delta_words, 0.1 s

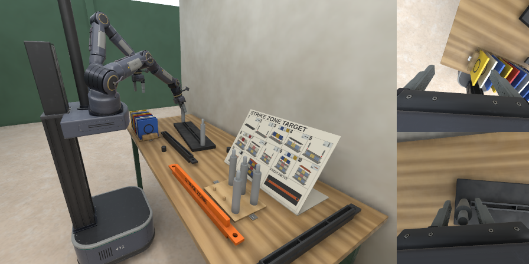R -114 375 1468, 30 94 15, 48 -1 -88, 46. L -461 230 1524, 0 100 0, 72 -1 -70, 110. Base. Camera 502, 0 35 94, 100 0 0

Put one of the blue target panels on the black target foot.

R up 38 near 1 L right 0 tipaway 0
